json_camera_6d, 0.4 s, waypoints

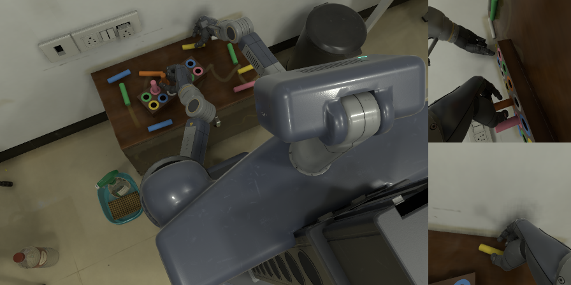R -66 -375 1223, -52 37 77, -21 -93 31, 17, tips 15 25 125, 15 69 126, 7 43 74, -10 40 66, -21 39 60. L -164 -213 1140, -83 -12 55, -34 89 -31, 14, tips 15 -26 124, 16 -67 126, 7 -43 68, -10 -42 59, -22 -40 53. Base. Camera 1479, 4 -32 -95
{"right": {"position": [-0.066, -0.375, 1.223], "rotation": [-0.827, -0.004, -0.562, -0.207, -0.928, 0.310], "gripper": 0.017, "thumb": [0.015, 0.025, 0.125], "index": [0.015, 0.069, 0.126], "middle": [0.007, 0.043, 0.074], "ring": [-0.010, 0.040, 0.066], "little": [-0.021, 0.039, 0.060]}, "left": {"position": [-0.164, -0.213, 1.140], "rotation": [0.451, 0.443, 0.775, -0.337, 0.889, -0.311], "gripper": 0.014, "thumb": [0.015, -0.026, 0.124], "index": [0.016, -0.067, 0.126], "middle": [0.007, -0.043, 0.068], "ring": [-0.010, -0.042, 0.059], "little": [-0.022, -0.040, 0.053]}, "base": [0.000, 0.000, 0.000]}

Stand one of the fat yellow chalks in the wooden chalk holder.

{"right": {"position": [-0.065, -0.375, 1.223], "rotation": [-0.825, -0.002, -0.565, -0.210, -0.927, 0.311], "gripper": 0.016, "thumb": [0.014, 0.025, 0.125], "index": [0.015, 0.069, 0.126], "middle": [0.007, 0.043, 0.074], "ring": [-0.010, 0.040, 0.065], "little": [-0.021, 0.039, 0.060]}, "left": {"position": [-0.154, -0.214, 1.097], "rotation": [0.596, 0.321, 0.736, -0.173, 0.946, -0.273], "gripper": 0.015, "thumb": [0.015, -0.026, 0.124], "index": [0.015, -0.068, 0.126], "middle": [0.006, -0.043, 0.074], "ring": [-0.010, -0.041, 0.065], "little": [-0.021, -0.039, 0.059]}, "base": [0.000, 0.000, 0.000]}
